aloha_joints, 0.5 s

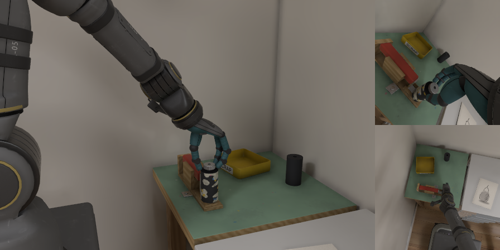R joints -3 3 28 129 -50 21 68, 421 175 99, -1 0 -100, 99 10 -1, 30, tips 13 18 104, 20 60 105, 5 61 106. Torso joints 570. Base. Camera 166 -474 388, 30 91 -28, 95 -31 -2
[-0.048, 0.056, 0.489, 2.258, -0.871, 0.364, 1.180, 0.37, 0.013, 0.018, 0.104, 0.020, 0.060, 0.105, 0.005, 0.061, 0.106, 0.570, 0.000, 0.000, 0.000]

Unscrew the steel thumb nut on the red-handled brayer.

[-0.353, 0.359, 0.413, 1.885, -0.859, 1.196, 2.141, 0.37, 0.013, 0.018, 0.104, 0.020, 0.060, 0.105, 0.005, 0.061, 0.106, 0.571, 0.000, 0.000, 0.000]
